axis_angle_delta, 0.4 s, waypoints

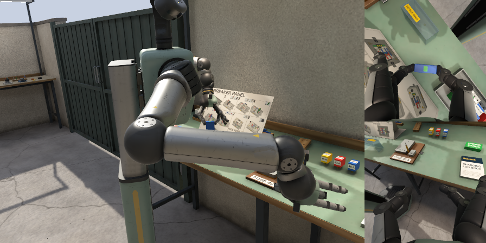R 352 -479 150, 47 67 -58, 82 -58 -1, 58, tips 0 -38 145, 23 103 129, 0 37 146, -23 103 129. L 286 276 140, -8 -47 -88, -98 18 0, 37, tips 0 29 144, 23 -87 142, 0 -26 146, -23 -80 145. Base. Camera -63 -1149 603, 14 95 -29, 98 -16 -6

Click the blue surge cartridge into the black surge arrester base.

right position: 0.0 0.0 0.0; rotation: -0.95 0.25 -0.21 0.1; gripper: 5.8; thumb: 0.0 -0.1 0.0; index: 0.0 0.0 0.0; middle: 0.0 0.0 0.0; ring: 0.0 0.0 0.0
left position: -9.8 11.1 0.0; rotation: 0.00 0.02 1.00 24.0; gripper: 2.2; thumb: 0.0 -3.1 -1.3; index: 0.0 -0.2 -0.1; middle: 0.0 4.6 -2.5; ring: 0.0 0.0 0.0
base: 0.0 0.0 0.0
